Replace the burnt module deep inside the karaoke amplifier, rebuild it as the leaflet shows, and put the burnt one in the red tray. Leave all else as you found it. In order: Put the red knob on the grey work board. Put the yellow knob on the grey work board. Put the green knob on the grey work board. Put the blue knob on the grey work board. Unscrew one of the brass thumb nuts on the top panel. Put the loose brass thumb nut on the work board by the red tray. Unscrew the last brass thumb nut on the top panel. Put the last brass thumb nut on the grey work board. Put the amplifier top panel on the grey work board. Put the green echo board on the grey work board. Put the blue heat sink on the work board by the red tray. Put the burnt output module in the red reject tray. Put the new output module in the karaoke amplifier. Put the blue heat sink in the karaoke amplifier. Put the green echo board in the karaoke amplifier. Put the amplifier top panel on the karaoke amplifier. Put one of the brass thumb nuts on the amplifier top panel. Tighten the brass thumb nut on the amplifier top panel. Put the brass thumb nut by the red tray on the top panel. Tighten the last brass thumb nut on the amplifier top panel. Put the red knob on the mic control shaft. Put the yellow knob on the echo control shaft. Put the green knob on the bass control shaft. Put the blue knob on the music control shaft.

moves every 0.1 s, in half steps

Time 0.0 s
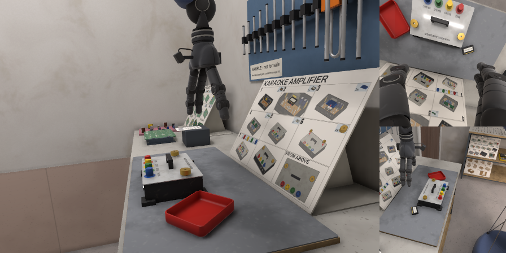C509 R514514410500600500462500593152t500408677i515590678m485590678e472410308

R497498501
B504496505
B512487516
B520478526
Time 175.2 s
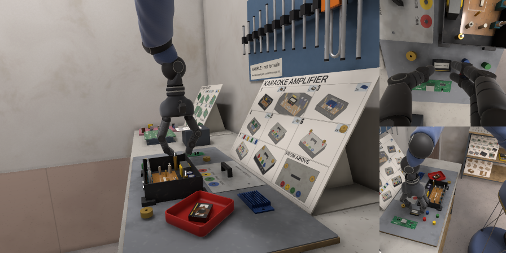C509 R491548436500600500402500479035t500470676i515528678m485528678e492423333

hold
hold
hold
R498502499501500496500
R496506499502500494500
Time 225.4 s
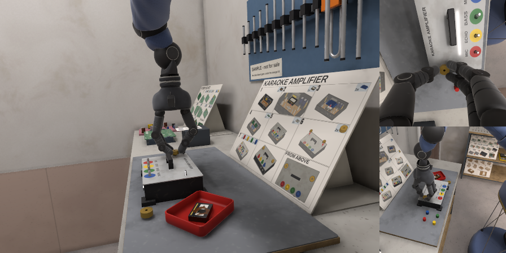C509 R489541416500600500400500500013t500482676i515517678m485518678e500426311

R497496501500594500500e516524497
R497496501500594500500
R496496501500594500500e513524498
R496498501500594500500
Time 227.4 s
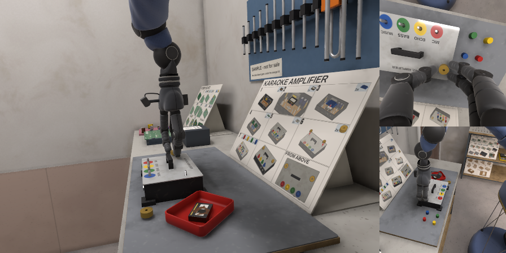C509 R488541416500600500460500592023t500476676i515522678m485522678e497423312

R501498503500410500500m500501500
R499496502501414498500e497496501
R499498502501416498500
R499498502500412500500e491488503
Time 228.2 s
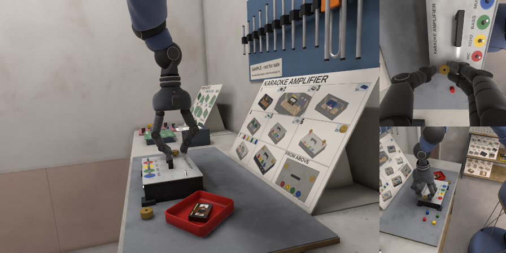C509 R489541417500600499403500476024t500476676i515522678m485523678e491415314

R495498503500402500500
R495498503501402498500e478476510
R497498503503402499500
R495496503502404501500e477476507
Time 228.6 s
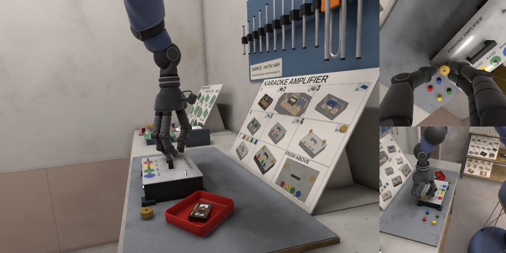C509 R489541417500600500446500416024t500476676i515522678m485523678e486409316

R495496503500404500500
R494498500500402500500
R496498501500402500500e476476511
R496498501500402500500
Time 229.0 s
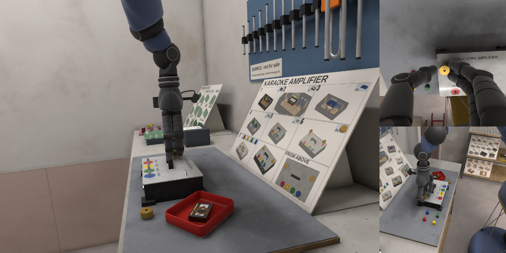C509 R488541417500600500509500400024t500476676i515522678m485523678e480402319

R496496501501402498500e471476512
R494498498502402501500
R494496498502402501500e474476511
R497498497500402500500
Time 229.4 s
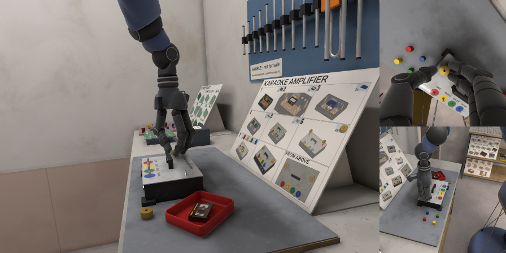C509 R488541417500600500575500434024t500476676i515522678m485523678e473396321

R496498499500402500500
R496498499500402500500t500505500i500496500m500496500e470482514
R499498497500404500500
R497496497500416500500t500505500i500496500m500496500e472482514
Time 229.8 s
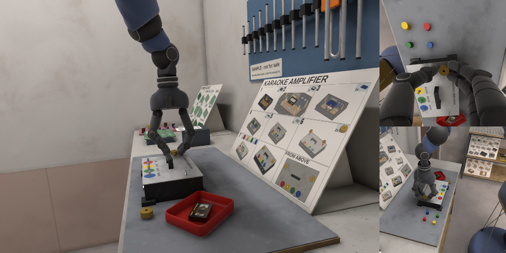C509 R488541417500600500600500503020t500479677i515521678m485521678e465391324

R496498499502452501500t500499500i500496500m500495500
Rt500499500i500496500m500501500
Ri500495500m500501500
Rt500503499i500499499m500498499
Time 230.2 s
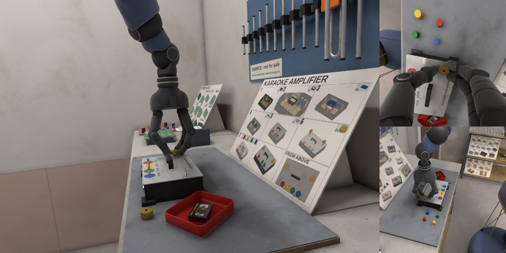C509 R488541416500600501594500533016t500479677i515516678m485519678e463390325

Rt500506498i500498499m500495499
R497496503498526499500e540528485
R497496503498568499500i500497499m500495499e583560463
R499498502500592500500t500505499i500496499m500494498
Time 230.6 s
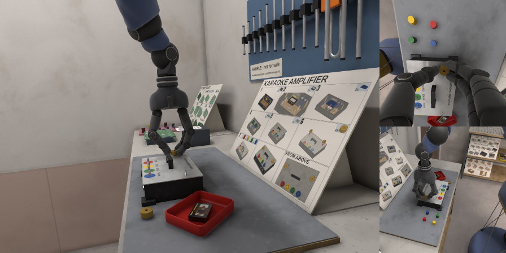C509 R487541416500600500600500510013t500482676i515516678m485519678e472396321

R499498504500598500500t500506498i500496498m500493497
R496498505498598499500t500508497i500496498
R499498504498600499500m500493497
R499498502500598500500
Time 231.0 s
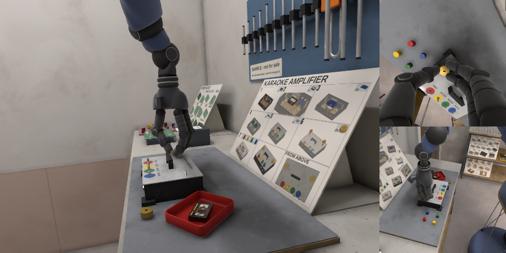C509 R488541417500600500579500438012t500482676i515516677m485518678e481403318

R499496502501596498500e527528494
R499496502498596499500
R499496502498596499500e524528497
R499498502500596500500
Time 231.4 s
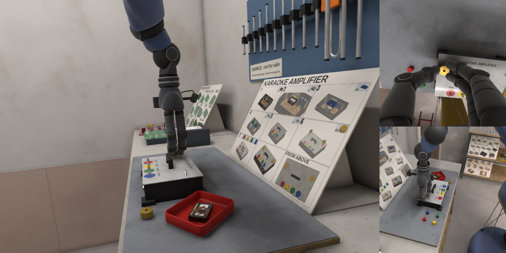C509 R488541417500600500525500403012t500482676i515516677m485518678e486409316

R499496502500594500500e525528495
R500496500500594500500
R500496500500596500500e522526496
R500496500500596500500
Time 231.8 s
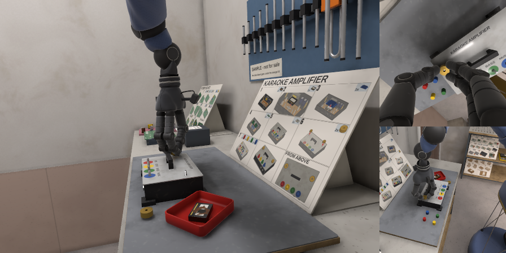C509 R489541417500600500446500416012t500482676i515516677m485518678e492415314

R497496501498596499500
R498496499498594499500e520528498
R498496499500590500500
R497496501500586500500e508512496
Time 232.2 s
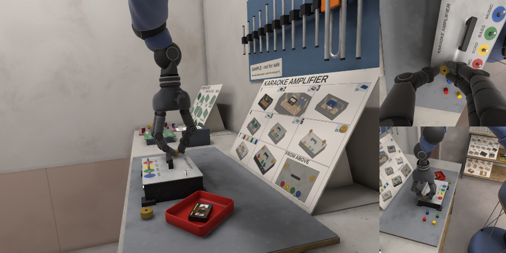C509 R489541416500600500404500472012t500482676i515516677m485518678e496421312

R497498501500586500500e504506499
R497496501500590500500
R497496501500594500500e518526495
R497496501500596500500
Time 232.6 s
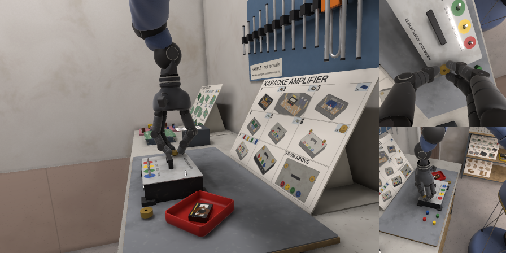C509 R489541416500600500408500540012t500483676i515516677m485518678e498424312

R496496501500596500500e516524495
R497496501500596500500
R497496503500596500500e514524496
R497496503500596500500
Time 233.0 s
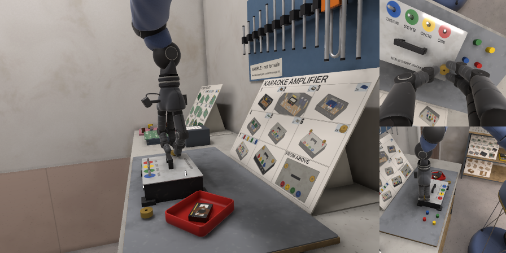C509 R488541415500600500451500587012t500482676i515516677m485517677e501429311

R495496503500594500500e514524496
R497496503500594500500
R497496503500596500500t500505498i500497499m500496499e513522498
R497496503500596500500t500502500i500499500m500499500
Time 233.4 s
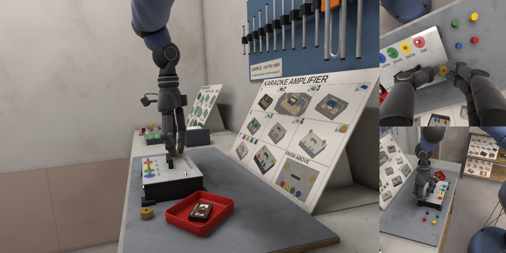C509 R488541416500600500531500595012t500482676i515515677m485517677e504433311

R497496503500586500500t500499500i500501500m500501500e509516499
R497498501500540500500t500498500i500503500m500502500e495490496
R497498501500486500500t500497499i500504500m500504500e484466499
R498496499501442498500e484468499
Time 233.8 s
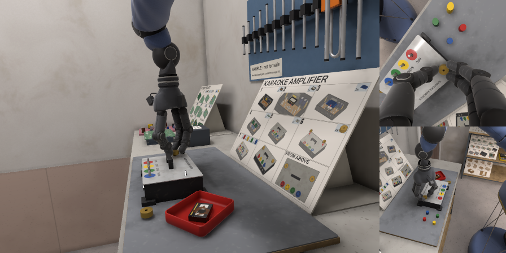C509 R488541416500600500561500579016t500479677i515517677m485518678e502431311

R500498500501416498500i500502500m500502500e488478498
R501500498500406500500t500499500i500502500m500501500
R500498500500406500500i500503500m500501500e488480498
R500498500500406500500t500499501i500502501
